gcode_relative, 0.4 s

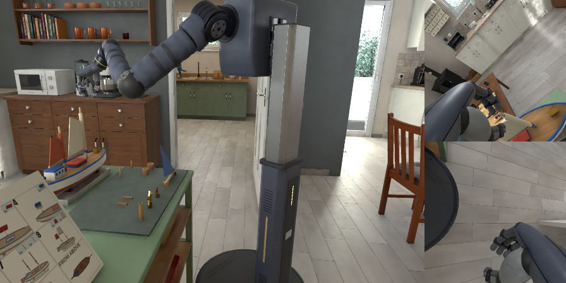R 88 -339 577, -56 -15 -81, 83 -6 -56, 31, tips 15 24 124, 21 70 125, 4 70 125, -12 70 122, -28 73 110. L 577 434 1139, 0 11 -99, -82 -56 -6, 22, tips 15 -29 124, 24 -66 125, 6 -65 125, -10 -40 66, -21 -39 60. Base. Camera -662 956 1286, 67 -69 -27, -72 -70 1

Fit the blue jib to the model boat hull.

T1 G91 G1 X0.0 Y0.0 Z0.0 A0.0 B0.0 C0.0 S31.1
T2 G91 G1 X0.2 Y-51.4 Z-48.8 A1.6 B2.3 C0.5 S22.0
